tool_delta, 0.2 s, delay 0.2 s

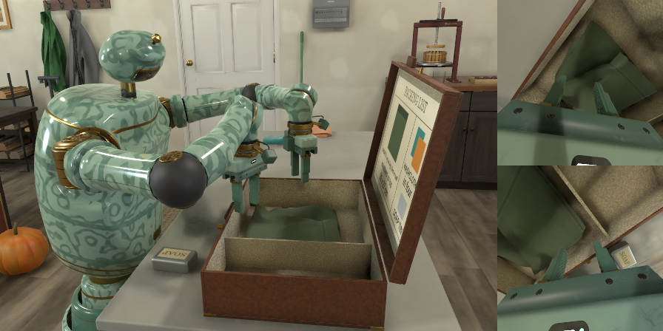R -19 397 928, 0 100 0, -60 0 -80, 50. L 129 402 1129, 0 100 0, 35 1 -94, 50. Base. Camera 546, -1 31 95, 100 4 0

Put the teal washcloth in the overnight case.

R496509496500500467500 L526502495500501533500 B500500500
